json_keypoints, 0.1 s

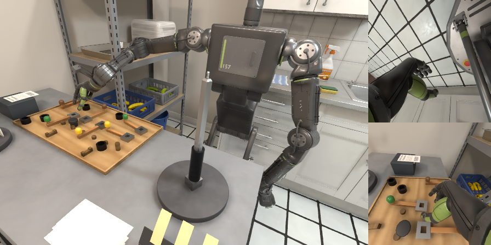R 427 -625 920, 46 -20 -87, -35 -94 3, 35, tips 15 13 124, 15 81 126, 6 44 75, -10 40 66, -21 39 60. L 44 282 462, -87 5 -50, -47 -40 79, 50, tips 15 -14 125, 21 -79 126, 4 -80 125, -12 -80 122, -28 -82 109. Base. Camera 904 159 1327, -77 -37 -51, -47 88 7
{"right": {"points": [372.1, -600.9, 1023.7, 436.9, -599.1, 919.0, 417.6, -650.1, 920.5], "thumb": [14.9, 12.6, 124.5], "index": [15.3, 80.8, 125.7], "middle": [6.3, 43.5, 74.6], "ring": [-9.7, 40.3, 66.2], "little": [-21.4, 39.4, 59.8]}, "left": {"points": [147.7, 276.2, 521.4, 27.1, 267.9, 489.5, 60.1, 295.6, 434.4], "thumb": [15.0, -14.5, 124.6], "index": [21.0, -79.2, 125.6], "middle": [4.0, -79.6, 125.3], "ring": [-12.4, -79.6, 121.7], "little": [-27.6, -82.1, 109.5]}, "base": [0.0, 0.0, 0.000]}

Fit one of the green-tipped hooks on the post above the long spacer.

{"right": {"points": [378.7, -604.5, 1009.3, 443.5, -602.5, 904.6, 424.2, -653.9, 906.1], "thumb": [14.9, 12.3, 124.5], "index": [15.3, 81.0, 125.7], "middle": [6.3, 43.5, 74.7], "ring": [-9.7, 40.3, 66.4], "little": [-21.2, 39.4, 59.9]}, "left": {"points": [147.8, 276.4, 521.3, 27.3, 268.1, 489.4, 60.1, 295.6, 434.4], "thumb": [15.5, -13.9, 124.2], "index": [21.0, -79.3, 125.6], "middle": [4.1, -78.9, 125.4], "ring": [-12.4, -79.5, 121.7], "little": [-27.5, -82.0, 109.5]}}
